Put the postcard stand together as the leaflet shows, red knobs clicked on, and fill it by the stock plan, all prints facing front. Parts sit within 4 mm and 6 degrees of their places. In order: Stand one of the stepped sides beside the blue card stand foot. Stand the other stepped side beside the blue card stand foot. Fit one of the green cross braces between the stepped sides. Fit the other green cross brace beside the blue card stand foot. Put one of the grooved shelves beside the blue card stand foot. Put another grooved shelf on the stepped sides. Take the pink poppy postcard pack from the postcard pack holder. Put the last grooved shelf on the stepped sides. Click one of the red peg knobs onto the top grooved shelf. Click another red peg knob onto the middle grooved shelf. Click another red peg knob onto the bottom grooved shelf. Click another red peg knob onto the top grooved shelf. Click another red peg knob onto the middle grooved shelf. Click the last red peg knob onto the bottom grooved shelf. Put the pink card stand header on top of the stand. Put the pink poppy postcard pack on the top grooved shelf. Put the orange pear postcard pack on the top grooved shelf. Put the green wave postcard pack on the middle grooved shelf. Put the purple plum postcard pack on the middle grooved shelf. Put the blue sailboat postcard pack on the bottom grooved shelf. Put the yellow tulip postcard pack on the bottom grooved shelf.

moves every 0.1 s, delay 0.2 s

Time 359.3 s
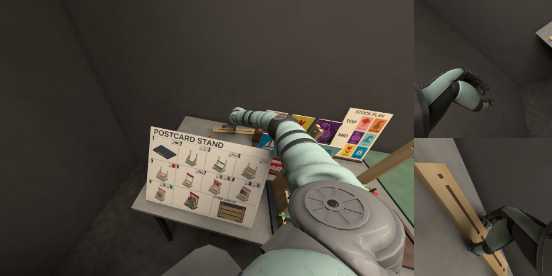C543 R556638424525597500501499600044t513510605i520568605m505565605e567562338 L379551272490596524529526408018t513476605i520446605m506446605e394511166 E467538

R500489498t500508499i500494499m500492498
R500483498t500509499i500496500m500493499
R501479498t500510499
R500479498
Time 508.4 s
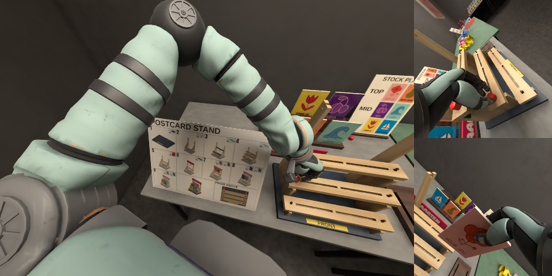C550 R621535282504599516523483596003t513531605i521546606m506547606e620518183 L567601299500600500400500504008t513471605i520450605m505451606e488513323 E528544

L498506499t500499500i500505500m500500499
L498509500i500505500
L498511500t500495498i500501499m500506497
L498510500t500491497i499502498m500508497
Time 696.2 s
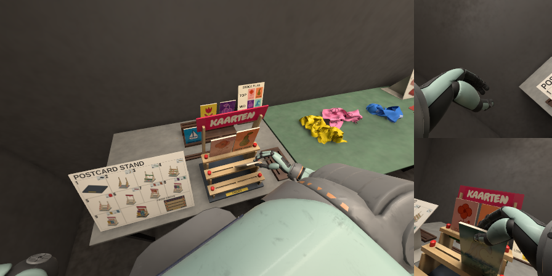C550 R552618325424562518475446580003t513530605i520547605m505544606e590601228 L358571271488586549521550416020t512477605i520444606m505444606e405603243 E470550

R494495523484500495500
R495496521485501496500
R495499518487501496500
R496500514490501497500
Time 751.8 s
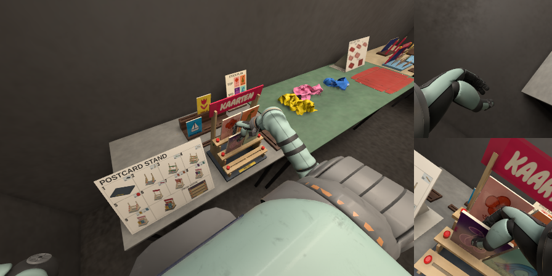C550 R537623360477597487450500587018t512521605i520548607m504554605e594606287 L358571271488587549521550416020t512477605i520444606m505444606e405603242 E470550

R502499496m500502500
Ri499502500
Ri499502501m500501500
Ri499502500
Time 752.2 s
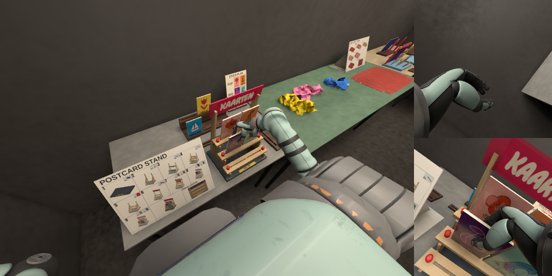C550 R537623359477597487450500587020t513521605i519549607m504557605e595606286 L358571271488587549521550416020t512477605i520444606m505444606e405603242 E470550

Ri499502500
Ri499502500
R500498499i499502501
hold
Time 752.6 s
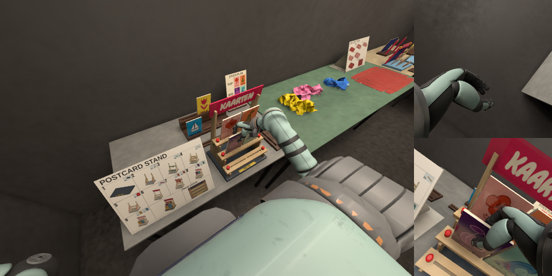C550 R537623359477597487450500587020t513521605i517549607m504558605e595606286 L358571271488587549521550416020t512477605i520444606m505444606e405603242 E470550

hold
Ri500502501
hold
Ri500502500
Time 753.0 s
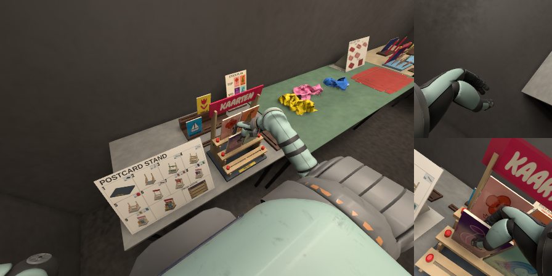C550 R537623359477597487450500587021t513521605i517551608m504558605e595606286 L358571271488587549521550416020t512477605i520444606m505444606e405603242 E470550

hold
hold
Ri500502501
hold
R501490500
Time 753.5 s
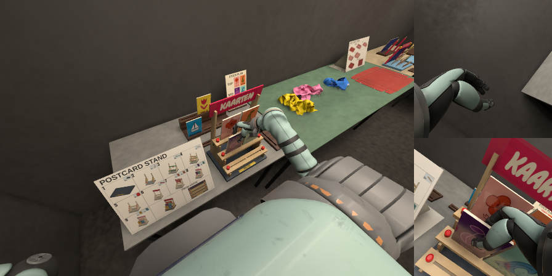C550 R537623359477597487450500587020t513521605i517550607m504558605e595606286 L358571271488587549521550416020t512477605i520444606m505444606e405603242 E470550

R503480501i501502500e505493509
R504475501i501502500e507490511
R504473501e510487512
R504472501501499500500i500502500e510486511
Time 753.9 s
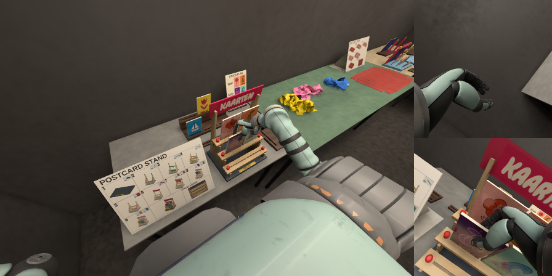C550 R538618360477597487450500587022t513521605i517552608m504558605e597603290 L358571271488587549521550416020t512477605i520444606m505444606e405603242 E470550

R503472500502499501500i500502500e509487510
R502467502506499503500i500502500e506491506
R501462504512498504500i500502500e502496504
R496457508516497505500i500502500e497499508
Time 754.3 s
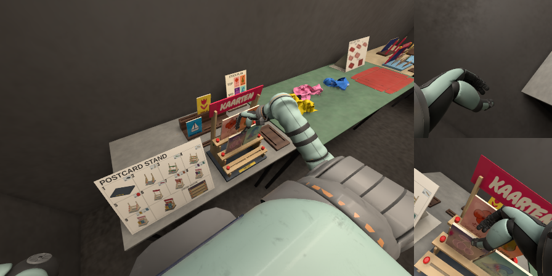C550 R540606361476597489449497586023t513521605i518555608m504558605e601598294 L358571271488587549521550416020t512477605i520444606m505444606e405603242 E470550

R489457513517498505500i500502500e491501515
R482459519517499504500i500502500e485501522
R476463523517500503500i500502500e478501528
R469469526515501502500i500502500e472502530
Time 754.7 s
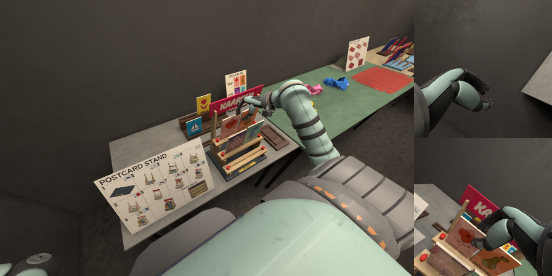C550 R536588367470595512447474581024t513521605i518557608m504558605e597597301 L358571271488587549521550416020t512477605i520444606m505444606e405603242 E470550

R464476527514501501500i500502500e468502531
R460483526513502499500i500502500e463502529
R458490525511504497500i500502500e460502527
R455496524509505496500i500502500e457501523
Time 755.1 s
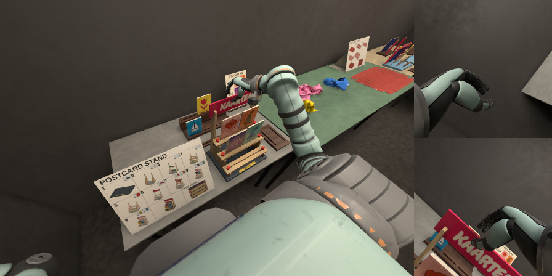C550 R522576379469589532449456573025t513521605i518559608m504558605e584598314 L358571271488587549521550416020t512477605i520444606m505444606e405603242 E470550

R453504522507505494500i500502500e456501519
R453512519505505492500i500502500e456501515
R454520517503505491500i500502500
R457526515501506490500
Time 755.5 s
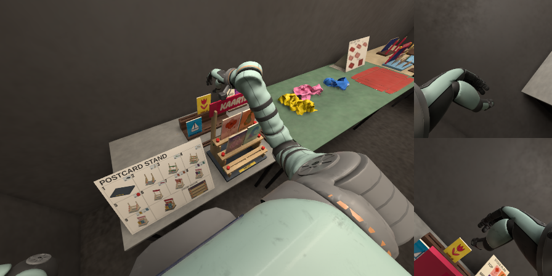C550 R503576391479587545450451572026t513521605i518561608m504558605e565598323 L358571271488587549521550416020t512477605i520444606m505444606e405603242 E470550

R460531514500506489500
R464536512498506488500
R468540510496506487500
R474544510495505487500
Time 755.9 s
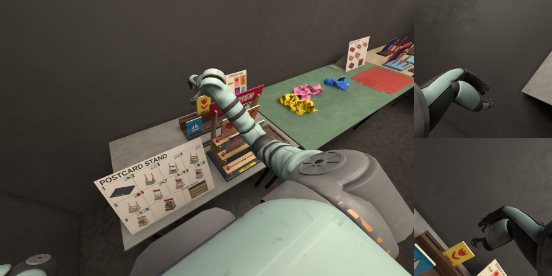C550 R485588399497589546449459576027t513521605i518563608m504558605e548597326 L359571271488587549521550416020t512477605i520444606m505444606e406603241 E470550

R479548510495505486500
R486551509494504486500
R492551508493504486500
R498551508493504487500
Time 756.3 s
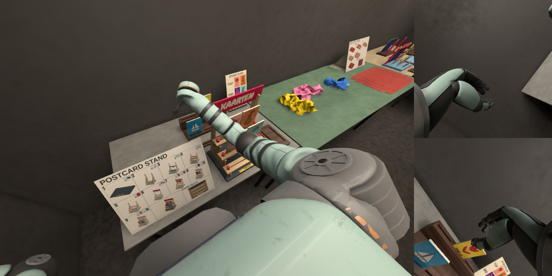C550 R474608404520590539449476582027t513521605i518563608m504558605e535594327 L359571271488587549521550416020t512477605i520444606m505444606e406603241 E470550

R503549508493503488500
R507540506494503490500
R508528503495502493500
R506515501497501496500
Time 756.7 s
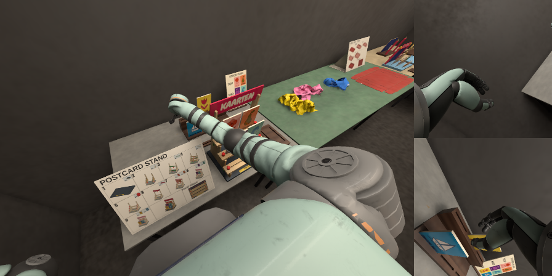C550 R474629407539588528450494587027t513521605i518563608m504558605e525589328 L359571271488587549521550416020t512477605i520444606m505444606e406603241 E470550

hold
R502500499
hold
hold
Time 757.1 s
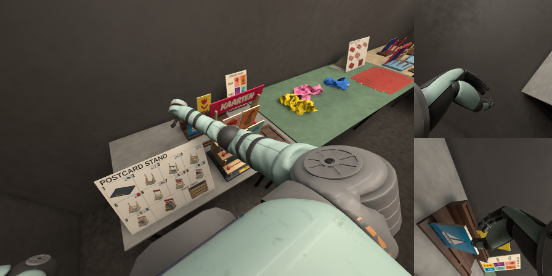C550 R476635408544586524452500588027t513521605i518563608m504558605e522587328 L359571270488587549521550416020t512477605i520444606m505444606e406603241 E470550

hold
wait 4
R507507502t500502500i502491498m502500500
R512516504t500507498i502489497m502498499
R513519505t500503500i502493498m501498500
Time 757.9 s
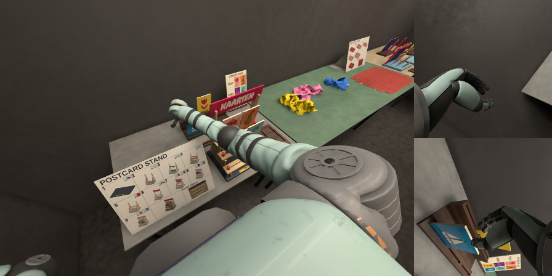C550 R476636408544587524452500588027t513521605i518563608m504558605e523587328 L359571271488587549521550416020t512477605i520444606m505444606e406603241 E470550

R512519505t500503499i500497499
R511517504t501505499i500497499m500498499
R510514503t500499500i500501500m500499500
R506508502
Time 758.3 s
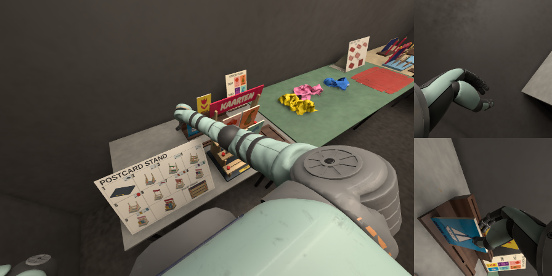C550 R481645411544586524452500588017t513525604i520554605m505556605e522587328 L359571270488587549521550416020t512477605i520444606m505444606e406603241 E470550

hold
hold
hold
Rt500504500i500496500m500495500
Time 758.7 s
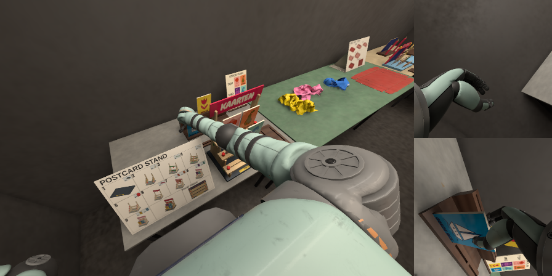C550 R483649412544587524452500588018t513524604i520554605m505555605e521586328 L359571270488587549521550416020t512477605i520444606m505444606e406603241 E470550

hold
Rt500504500i500495500m500495500
Rt500504500i500495500m500495500
Rt500504500i500495500m500495500
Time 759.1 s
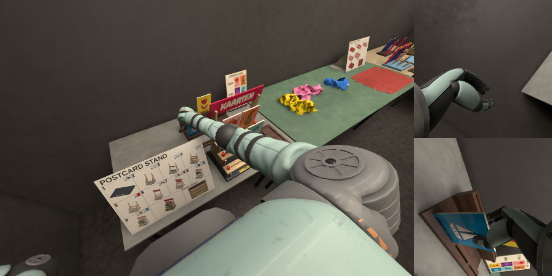C550 R483649412544587524452500588011t513527604i520551605m505550605e521586328 L359571270488587549521550416020t512477605i520444606m505444606e406603241 E470550

Rt500504500i500495500m500495500
Rt500504500i500495500m500495500
Rt500501500i500497500m500499500
Rt500503499i499499499m500499499
